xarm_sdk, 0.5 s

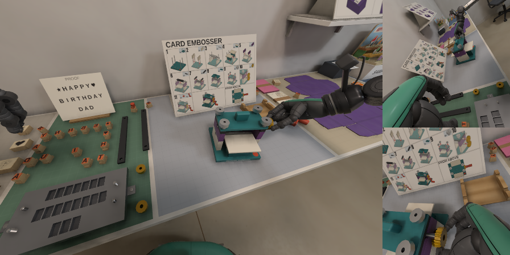R 496 -258 94, -28 75 -60, 92 5 -38, 17, tips 14 24 124, 15 66 125, 7 45 63, -10 43 56, -22 42 51. L 329 303 243, 8 -12 -99, -58 80 -15, 33, tips 16 -23 124, 23 -71 126, 6 -70 125, -10 -40 66, -21 -39 60. Base. Head 0 32. Camera 198 0 387, 69 0 -72, 0 -100 0
right.set_servo_cartesian([495.8, -257.6, 93.7, -147.8, -45.0, 69.0])
right.set_gripper_position(148)
right.move_thumb(13.5, 23.6, 123.9)
right.move_index(15.4, 65.9, 125.3)
right.move_middle(6.7, 44.7, 62.7)
right.move_ring(-10.1, 42.9, 55.9)
right.move_little(-21.9, 42.0, 50.7)
left.set_servo_cartesian([329.0, 302.7, 242.8, -171.5, -0.5, -144.3])
left.set_gripper_position(290)
left.move_thumb(15.5, -22.8, 124.4)
left.move_index(23.4, -70.9, 125.7)
left.move_middle(6.3, -70.3, 125.3)
left.move_ring(-9.9, -40.2, 65.8)
left.move_little(-21.4, -39.2, 59.7)
base.move(0.0, 0.0, 0.0)
head.move(-0.1, 31.7)

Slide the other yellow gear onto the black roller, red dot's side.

right.set_servo_cartesian([494.4, -244.3, 93.8, -147.8, -45.0, 69.0])
right.set_gripper_position(15)
right.move_thumb(14.8, 39.5, 120.0)
right.move_index(17.1, 49.7, 120.1)
right.move_middle(6.7, 44.5, 63.3)
right.move_ring(-10.2, 43.2, 55.8)
right.move_little(-21.1, 41.1, 51.3)
left.set_servo_cartesian([328.9, 302.7, 242.9, -171.5, -0.5, -144.3])
left.move_thumb(15.5, -22.8, 124.9)
left.move_index(24.2, -71.2, 125.9)
left.move_middle(5.5, -70.3, 125.6)
left.move_ring(-9.9, -39.8, 66.1)
left.move_little(-21.2, -39.2, 59.9)
base.move(-0.1, 0.2, 0.0)
head.move(0.0, 31.7)
